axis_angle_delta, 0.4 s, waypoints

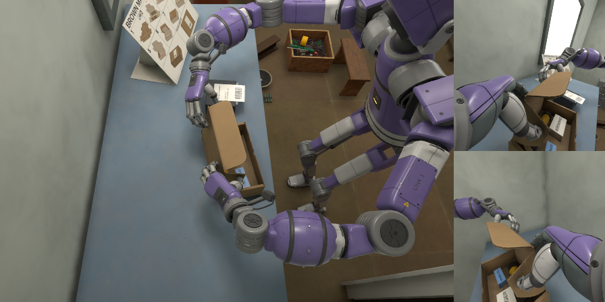R 581 -23 184, -36 59 -72, 73 66 18, 62, tips 15 8 125, 21 84 126, 4 85 126, -13 85 122. L 571 172 186, -32 -62 -72, -78 60 -18, 61, tips 15 -8 124, 21 -85 125, 4 -84 125, -12 -85 122. Base. Camera 660 484 948, -12 -44 -89, -98 19 4

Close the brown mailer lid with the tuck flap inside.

right position: -3.1 0.1 -2.2; rotation: 0.16 -0.98 0.07 7.7; gripper: 5.0; thumb: 0.0 0.8 0.0; index: 0.0 -0.5 -0.1; middle: 0.0 -0.3 0.0; ring: 0.0 -0.7 0.0
left position: -3.1 -0.4 -2.3; rotation: -0.02 -1.00 -0.02 7.9; gripper: 5.9; thumb: 0.0 -0.2 0.0; index: 0.1 0.1 0.0; ring: 0.0 0.0 -0.1
base: 0.0 0.0 0.0
